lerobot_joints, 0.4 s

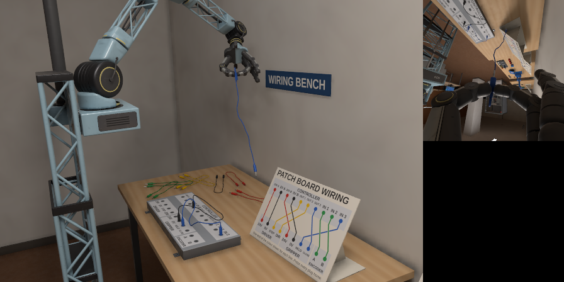R joints -29 38 -17 86 -23 90 48, 671 51 632, -35 -63 -69, 88 -48 -1, 4, tips 0 -16 159, 30 94 177, 0 11 159, -30 94 176. Torso joints 825. Base. Camera -149 -1488 765, 39 89 -24, 91 -41 -5
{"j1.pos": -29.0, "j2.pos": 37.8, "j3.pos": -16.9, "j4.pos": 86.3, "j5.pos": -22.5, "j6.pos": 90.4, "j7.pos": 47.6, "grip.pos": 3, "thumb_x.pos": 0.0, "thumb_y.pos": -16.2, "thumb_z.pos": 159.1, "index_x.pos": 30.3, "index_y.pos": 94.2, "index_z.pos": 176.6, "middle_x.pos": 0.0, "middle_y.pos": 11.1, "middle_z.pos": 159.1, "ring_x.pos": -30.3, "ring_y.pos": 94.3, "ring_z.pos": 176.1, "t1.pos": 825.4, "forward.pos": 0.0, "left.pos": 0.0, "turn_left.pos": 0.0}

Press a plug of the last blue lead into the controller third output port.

{"j1.pos": -29.0, "j2.pos": 37.9, "j3.pos": -17.0, "j4.pos": 86.2, "j5.pos": -22.6, "j6.pos": 90.5, "j7.pos": 47.6, "grip.pos": 0, "thumb_x.pos": 0.0, "thumb_y.pos": -6.2, "thumb_z.pos": 152.1, "index_x.pos": 30.3, "index_y.pos": 92.9, "index_z.pos": 177.5, "middle_x.pos": 0.0, "middle_y.pos": 0.1, "middle_z.pos": 153.2, "ring_x.pos": -30.3, "ring_y.pos": 93.2, "ring_z.pos": 177.4, "t1.pos": 825.4, "forward.pos": 0.0, "left.pos": 0.0, "turn_left.pos": 0.0}
